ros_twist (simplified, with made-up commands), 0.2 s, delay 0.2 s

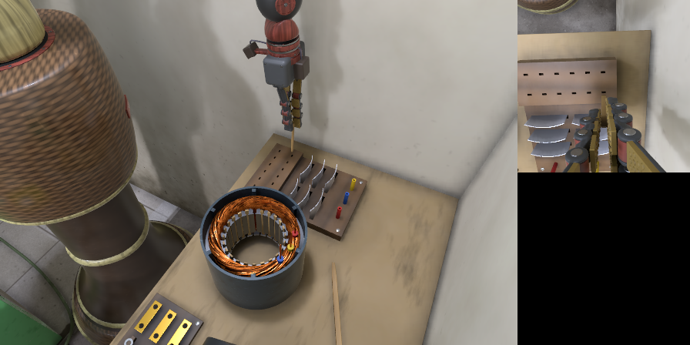R 564 -140 149, 8 -7 -99, 72 69 0, 6. Camera 335 -710 684, 16 63 -76, 95 -29 -4

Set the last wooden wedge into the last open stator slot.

twist: {linear: {x: -0.098, y: -0.122, z: 0.086}, angular: {x: 0.01, y: 0.01, z: 1.34}}
gripper: {position: 0.000}
